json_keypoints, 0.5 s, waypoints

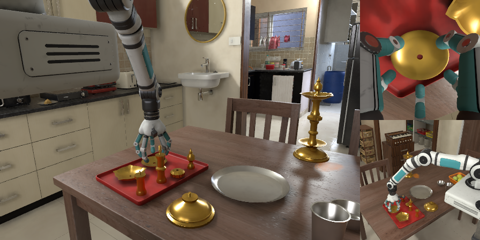R 667 202 45, 0 0 -100, 27 96 0, 85, tips 0 -50 147, 48 -15 147, 30 41 147, -29 41 147, -49 -16 147. Base. Camera -119 -356 430, 85 47 -25, 48 -88 -3
{"arm": {"points": [667.4, 201.6, 165.0, 653.2, 151.7, 44.8, 681.6, 252.4, 45.2], "thumb": [0.0, -49.8, 146.7], "index": [47.8, -15.5, 146.8], "middle": [29.6, 41.2, 146.9], "ring": [-29.5, 40.9, 146.8], "little": [-48.5, -15.8, 146.9]}, "base": [0.0, 0.0, 0.000]}

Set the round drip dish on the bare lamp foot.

{"arm": {"points": [667.0, 201.8, 160.5, 655.2, 160.5, 40.4, 678.8, 244.2, 40.7], "thumb": [0.0, -45.9, 146.5], "index": [43.4, -14.6, 146.3], "middle": [27.5, 37.1, 146.5], "ring": [-27.4, 37.0, 146.4], "little": [-44.4, -14.4, 146.4]}}
